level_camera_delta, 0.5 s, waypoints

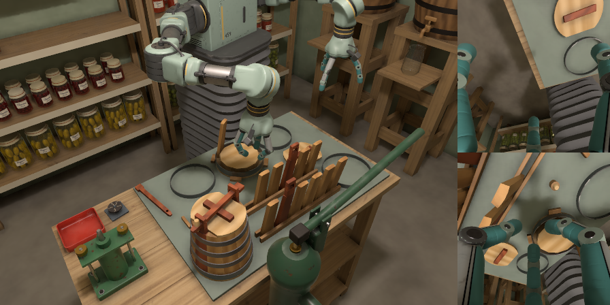R 49 646 761, -5 100 7, -66 -9 74, 34, tips 0 -25 146, 21 12 146, -21 12 146. L 343 580 1060, 0 100 0, -69 0 -73, 142, tips 0 82 147, 71 -41 147, -71 -41 147. Base. Camera 856, -3 65 76, 100 4 0

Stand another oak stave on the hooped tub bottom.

R524515453499512501501t500500500i500500500m500500500 L500500500500500500500 B500500500
